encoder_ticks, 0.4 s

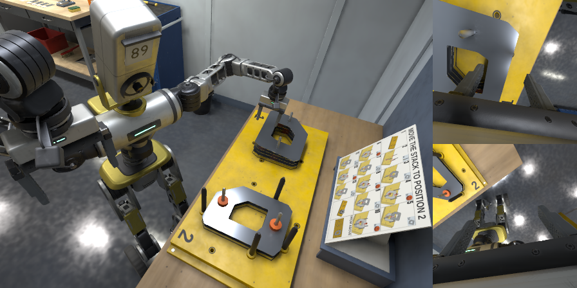R joints -13 146 51 81 146 -114 37, 332 -229 465, 0 0 -100, 0 -100 0, 110. L joints 90 109 -77 112 -81 106 -62, 240 501 155, -6 -6 -100, -92 -39 8, 71. Torso joints 422. Base. Camera 675 -241 814, -50 50 -70, 68 73 4
1903,3714,2624,2967,3708,754,2466,110,3077,3289,1171,3323,1122,3251,1338,71,422,0,0,2048

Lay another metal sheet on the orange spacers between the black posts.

1903,3714,2624,2966,3708,753,2467,110,2995,3309,1212,3259,1097,3232,1234,72,422,0,0,2048
